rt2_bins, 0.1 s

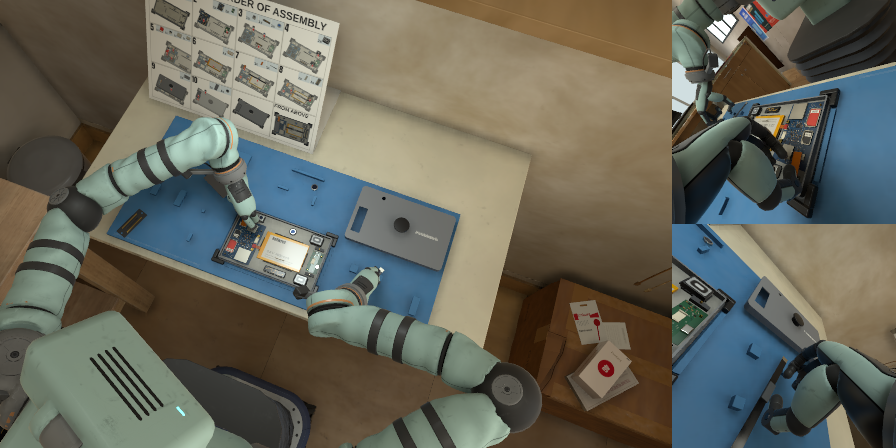R 446 -203 31, 2 -9 -100, 94 -33 5, 14, tips 14 21 91, 15 59 92, 6 36 62. L 506 86 24, -1 1 -100, 56 83 0, 3, tips 15 -28 91, 15 -51 92, 5 -36 62. Base. Camera 197 -206 996, 35 10 -93, 36 -93 3

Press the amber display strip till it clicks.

0 128 128 128 128 128 128 210 128 128 128 128 128 128 128 128 128 128 128 128 128 128 160 240 128 128 128 128 128 128 128 128 128 128 128 128
